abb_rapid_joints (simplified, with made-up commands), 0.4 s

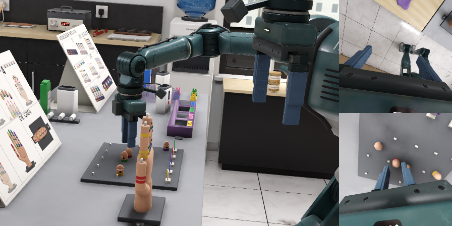R joints 84 53 -94 88 87 -82 -159, 502 -307 57, -1 0 -100, -26 96 0, 29. L joints -15 125 33 105 126 -94 31, 379 340 332, 0 0 -100, 0 -100 0, 110. Torso joints 359. Base. Camera 684 1033 512, -20 -94 -27, -98 19 7
T_ROB_R: MoveAbsJ [84.3,52.8,-94.3,88.3,87.2,-81.6,-159.5], v10, fine, tool0;
T_ROB_R: g_MoveTo 29.2;
T_ROB_L: MoveAbsJ [-14.8,124.6,32.7,104.8,125.9,-93.7,30.6], v10, fine, tool0;
T_ROB_L: g_MoveTo 110.0;
Set_torso [358.8];
Set_base [0.0,0.0,0.0];

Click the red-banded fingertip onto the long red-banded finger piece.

T_ROB_R: MoveAbsJ [83.5,52.3,-95.2,87.9,86.6,-80.1,-158.4], v20, fine, tool0;
T_ROB_L: MoveAbsJ [-15.0,124.5,32.6,105.0,125.8,-93.6,30.7], v10, fine, tool0;
Set_torso [360.2];
